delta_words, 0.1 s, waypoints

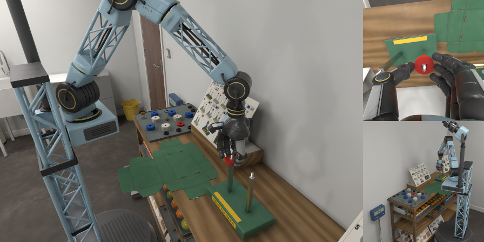R 169 521 708, -1 100 0, -25 0 97, 46, tips 0 -34 176, 30 28 178, 0 36 179, -30 29 178. Base. Camera 740, -2 45 89, 100 5 0

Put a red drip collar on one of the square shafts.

R down 11 cw 1 close 14t500505499i500499500m500491498r500500500 B500500500
